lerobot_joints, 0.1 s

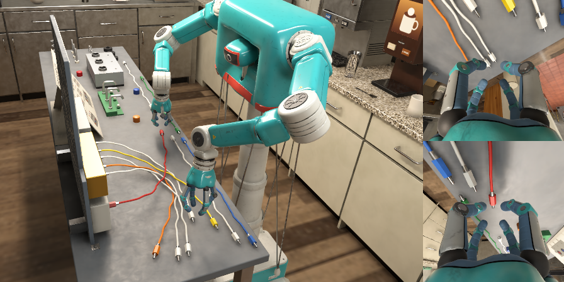R joints 40 46 -72 111 51 -93 131, 319 -258 77, -6 -23 -97, 53 -83 17, 37, tips 0 -25 123, 26 0 123, 0 25 123, -25 0 123. L joints 59 68 -90 113 56 -66 70, 400 360 131, 16 18 -97, -99 -2 -17, 37, tips 0 25 123, 25 0 123, 0 -25 123, -25 0 123. Torso joints 640. Base. Camera 744 1140 881, -37 -77 -52, -92 39 6
{"right_j1.pos": 40.0, "right_j2.pos": 46.4, "right_j3.pos": -71.8, "right_j4.pos": 111.0, "right_j5.pos": 51.4, "right_j6.pos": -93.0, "right_j7.pos": 130.8, "right_grip.pos": 29, "right_thumb_x.pos": 0.0, "right_thumb_y.pos": -25.2, "right_thumb_z.pos": 122.9, "right_index_x.pos": 25.6, "right_index_y.pos": 0.0, "right_index_z.pos": 123.3, "right_middle_x.pos": 0.0, "right_middle_y.pos": 25.2, "right_middle_z.pos": 123.4, "right_ring_x.pos": -25.4, "right_ring_y.pos": 0.0, "right_ring_z.pos": 123.2, "left_j1.pos": 59.2, "left_j2.pos": 68.3, "left_j3.pos": -89.6, "left_j4.pos": 113.0, "left_j5.pos": 56.4, "left_j6.pos": -66.5, "left_j7.pos": 70.3, "left_grip.pos": 30, "left_thumb_x.pos": 0.0, "left_thumb_y.pos": 25.1, "left_thumb_z.pos": 123.1, "left_index_x.pos": 25.4, "left_index_y.pos": 0.0, "left_index_z.pos": 123.3, "left_middle_x.pos": 0.0, "left_middle_y.pos": -25.5, "left_middle_z.pos": 123.1, "left_ring_x.pos": -25.4, "left_ring_y.pos": 0.0, "left_ring_z.pos": 123.2, "t1.pos": 639.9, "forward.pos": 0.0, "left.pos": 0.0, "turn_left.pos": 0.0}

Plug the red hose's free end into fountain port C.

{"right_j1.pos": 39.5, "right_j2.pos": 46.2, "right_j3.pos": -71.7, "right_j4.pos": 110.7, "right_j5.pos": 51.0, "right_j6.pos": -92.5, "right_j7.pos": 131.1, "right_grip.pos": 29, "right_thumb_x.pos": 0.0, "right_thumb_y.pos": -25.2, "right_thumb_z.pos": 123.6, "right_index_x.pos": 25.5, "right_index_y.pos": 0.0, "right_index_z.pos": 123.4, "right_middle_x.pos": 0.0, "right_middle_y.pos": 24.8, "right_middle_z.pos": 123.3, "right_ring_x.pos": -25.3, "right_ring_y.pos": 0.0, "right_ring_z.pos": 123.3, "left_j1.pos": 59.3, "left_j2.pos": 68.3, "left_j3.pos": -89.6, "left_j4.pos": 113.0, "left_j5.pos": 56.4, "left_j6.pos": -66.5, "left_j7.pos": 70.3, "left_grip.pos": 30, "left_thumb_x.pos": 0.0, "left_thumb_y.pos": 25.3, "left_thumb_z.pos": 123.8, "left_index_x.pos": 25.3, "left_index_y.pos": 0.0, "left_index_z.pos": 123.4, "left_middle_x.pos": 0.0, "left_middle_y.pos": -25.3, "left_middle_z.pos": 123.9, "left_ring_x.pos": -26.0, "left_ring_y.pos": 0.0, "left_ring_z.pos": 123.7, "t1.pos": 639.9, "forward.pos": 0.1, "left.pos": 0.0, "turn_left.pos": 0.0}
